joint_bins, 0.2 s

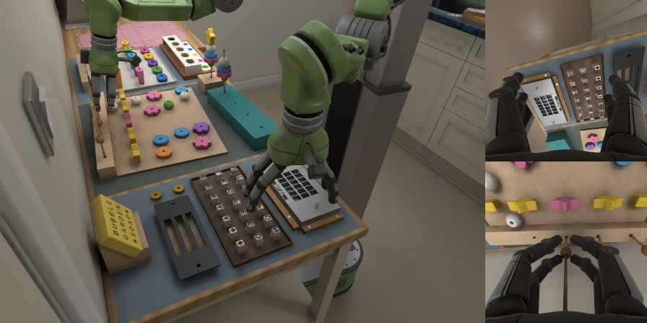R joints -11 19 39 40 146 101 69, 655 -91 112, 24 1 -97, -2 100 0, 11, tips 19 -13 147, 18 14 147, -18 14 147, -18 -14 147. L joints 41 -32 73 69 124 143 -107, 347 424 148, 0 0 -100, 98 -18 0, 126, tips 18 74 147, 18 -74 147, -18 -74 147, -18 74 147. Torso joints 847. Base. Camera 581 799 576, -27 -72 -64, -94 34 2

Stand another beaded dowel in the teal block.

128 129 127 128 128 128 128 4 128 130 128 128 126 128 128 126 128 128 130 128 128 128 128 128 128 128 128 255 128 128 128 128 128 128 128 128 128 128 128 128 128 128 128 128
